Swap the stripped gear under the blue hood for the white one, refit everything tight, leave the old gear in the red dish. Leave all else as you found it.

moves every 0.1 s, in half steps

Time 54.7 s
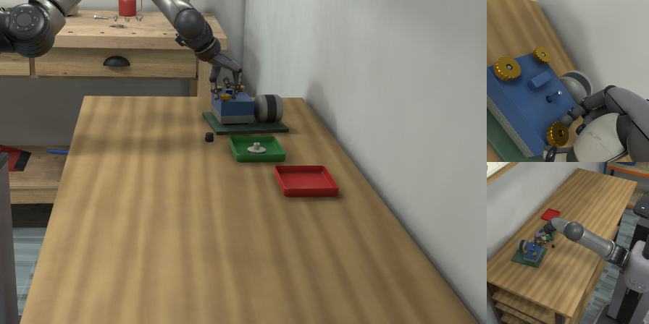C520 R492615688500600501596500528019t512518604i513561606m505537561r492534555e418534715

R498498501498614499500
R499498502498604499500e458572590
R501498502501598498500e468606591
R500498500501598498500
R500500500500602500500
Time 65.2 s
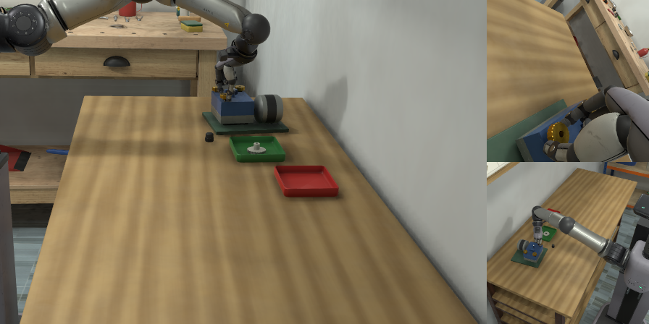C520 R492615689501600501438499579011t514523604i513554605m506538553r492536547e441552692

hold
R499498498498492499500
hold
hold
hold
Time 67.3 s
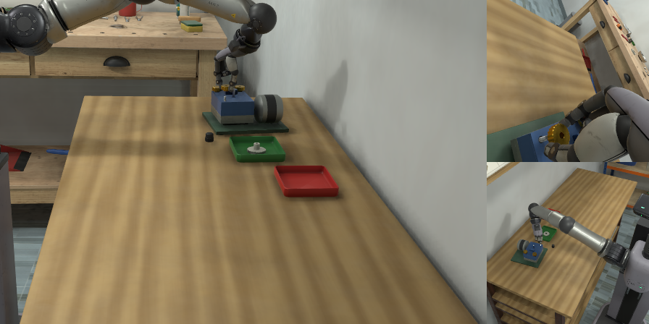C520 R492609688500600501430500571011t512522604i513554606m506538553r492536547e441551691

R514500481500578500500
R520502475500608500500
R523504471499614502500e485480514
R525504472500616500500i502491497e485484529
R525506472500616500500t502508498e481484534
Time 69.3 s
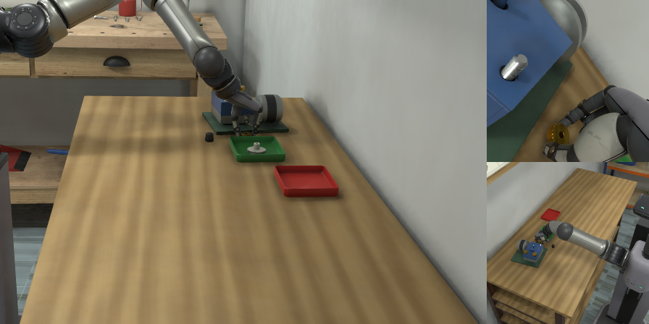C520 R506634673500600500599500517012t513522604i513554605m506538553r492536547e436549705

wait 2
Rt501507499i501494499
Rt500502500i500498500
Rt500499500i500501500
Rt500498500i500502500
Rt500497500i500504500
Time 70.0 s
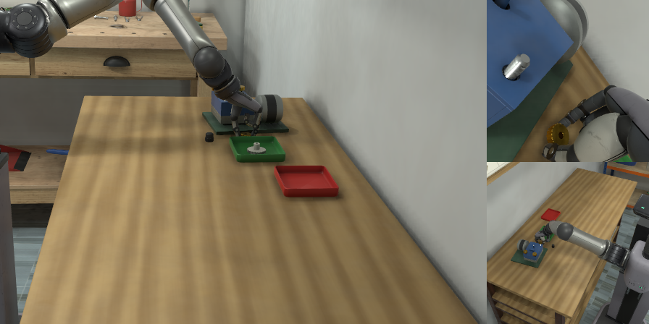C520 R506634673500600500599500517014t513520605i513555606m506538553r492536547e436549705

Rt500496500i500505500
Rt500496500i500507500m500499504r500499504
Rt500499500i500507500m500499506r500498505
Rm499499507r500498505
Ri499504500m499500505r500499505
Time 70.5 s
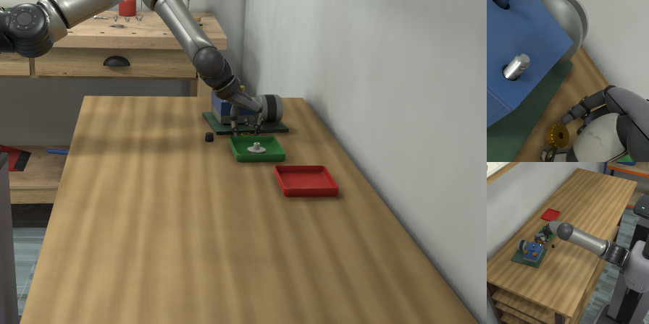C520 R506634673500600500599500517021t513517605i513563605m506536558r492534552e436549705

Rm500500504
Ri499501500
R498494499
R498474499500502500500i500499500
R498448501500504500500i500498500
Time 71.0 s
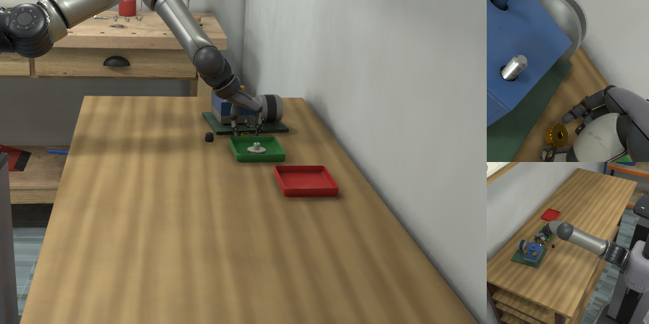C520 R506633673500600500599500517021t513517605i512564605m506536562r492534555e435549705

R493422508500514500500i500497500
R488408517500526500500
R480406532500552500500
R474414546500574500500e421496597
R469432555498588499500e419536616
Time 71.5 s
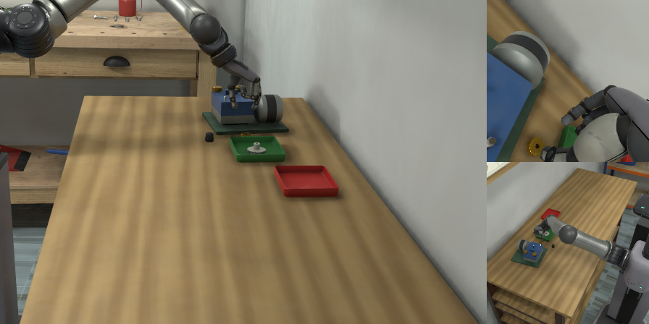C520 R504615677500600501599500490020t513517605i512562605m506536562r492534555e424542717

R468450559498594499500e427576618
R468466559500598500500e442610604
R465474560500604500500
R463482562500608500500
R462486564500612500500
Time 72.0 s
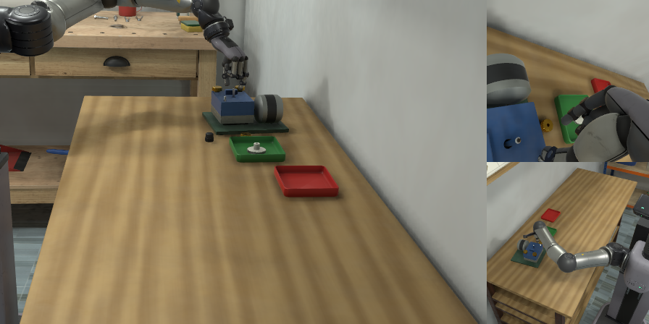C520 R497607691499600500567500425020t513517605i512562605m506536562r492534555e412563738

R463490562500612500500e513572506
R463494562500612500500e528548492
R463496562500610500500e537530482
R464498562502606501500e544506473
R467498553502592501500e542484471
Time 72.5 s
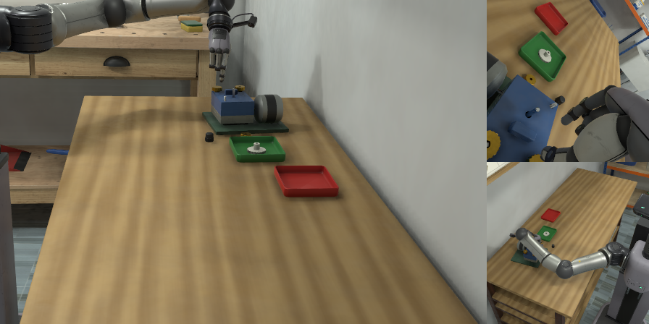C520 R489606705500600499490499401020t513517605i512562605m506536562r492534555e416574737

R475498541502572501500e533468472
R482496524502546501500e525472480
R490496512502524501500e514484488
Re511490493
hold
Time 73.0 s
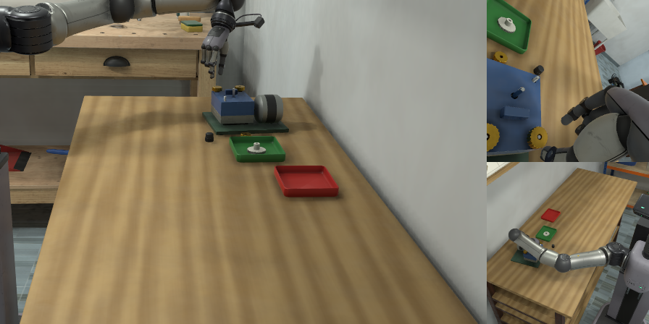C520 R486606711500600499456499410020t513517605i512562605m506536562r492534555e420570734

hold
R499502498
R501520496
R504540495e503502497
R504548495
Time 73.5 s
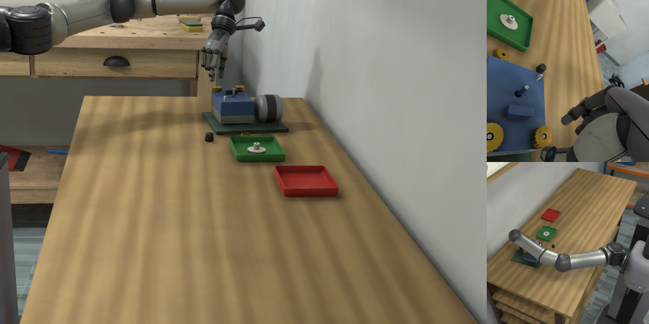C520 R486609710500600500456500410020t513517605i512562605m506536562r492534555e420570733

R501542496
R499524498
R498510499
hold
hold
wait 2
